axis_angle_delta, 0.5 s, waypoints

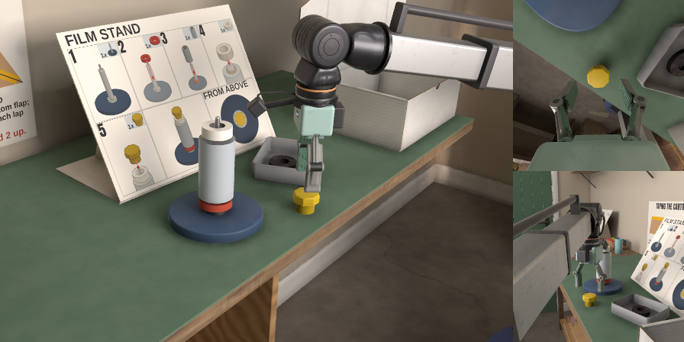R 744 -412 65, 0 0 -100, -73 -68 0, 70. Camera 1571 82 522, -73 -53 -43, -60 80 4

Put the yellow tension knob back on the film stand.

position: 0.0 0.0 -4.1; rotation: -0.97 0.21 0.07 0.1
